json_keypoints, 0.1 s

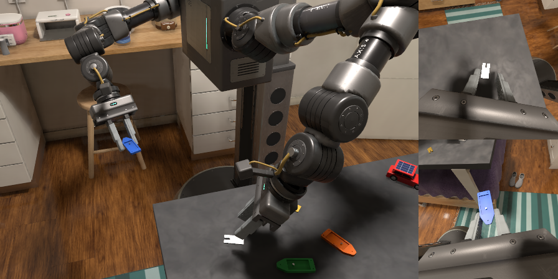R 432 234 35, -14 69 -71, 98 21 1, 27. L 279 598 47, 42 -27 -87, -55 -84 0, 36. Camera 519 1011 596, -31 -75 -59, -92 38 0
{"right": {"points": [449.3, 150.7, 119.9, 409.1, 229.0, 35.0, 455.2, 238.8, 35.2]}, "left": {"points": [228.9, 630.7, 151.7, 263.3, 574.8, 47.4, 294.1, 621.7, 47.5]}}

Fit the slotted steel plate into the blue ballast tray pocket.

{"right": {"points": [449.6, 150.5, 119.7, 411.9, 229.3, 34.8, 453.0, 238.0, 35.0]}, "left": {"points": [223.3, 631.0, 141.9, 262.2, 577.7, 37.9, 289.7, 626.5, 38.2]}}
